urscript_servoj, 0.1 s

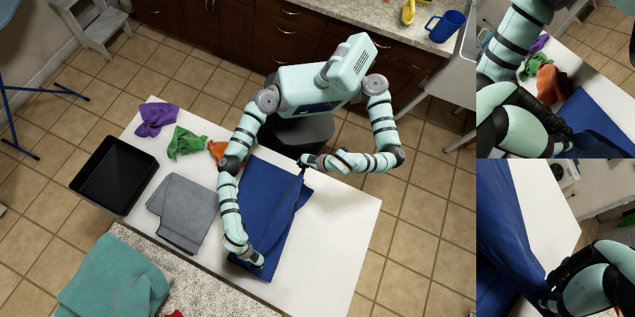R joints 74 54 -26 50 106 -85 -34, 712 -369 904, 21 -15 -97, 57 82 0, 1, tips 13 32 105, 18 46 105, 3 46 106. L joints 97 20 -46 92 138 -104 1, 383 -115 1009, 0 0 -100, 56 83 0, 0, tips 12 -32 105, 18 -41 105, 4 -40 105. Torso joints 158. Base. Camera 715 -440 2014, -37 6 -93, 14 99 1
servoj([1.2951, 0.9448, -0.4591, 0.8776, 1.8564, -1.4906, -0.5970]) # right
rq_move(252) # right
set_thumb([0.013, 0.032, 0.105]) # right
set_index([0.018, 0.046, 0.105]) # right
set_middle([0.003, 0.046, 0.106]) # right
servoj([1.6943, 0.3572, -0.7967, 1.6070, 2.4055, -1.8201, 0.0174]) # left
rq_move(255) # left
set_thumb([0.012, -0.032, 0.105]) # left
set_index([0.018, -0.041, 0.105]) # left
set_middle([0.004, -0.040, 0.105]) # left
set_torso([0.158])
set_base([0.000, 0.000, 0.0000])

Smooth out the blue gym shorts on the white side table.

servoj([1.2890, 0.9471, -0.4551, 0.8818, 1.8591, -1.4872, -0.5998]) # right
rq_move(255) # right
set_thumb([0.018, 0.069, 0.080]) # right
set_index([0.016, 0.023, 0.091]) # right
set_middle([0.005, 0.029, 0.096]) # right
servoj([1.6940, 0.3484, -0.8001, 1.6068, 2.3954, -1.8138, 0.0194]) # left
set_thumb([0.018, -0.070, 0.081]) # left
set_index([0.014, -0.015, 0.089]) # left
set_middle([0.004, -0.028, 0.098]) # left
set_base([0.000, 0.000, -0.0003])
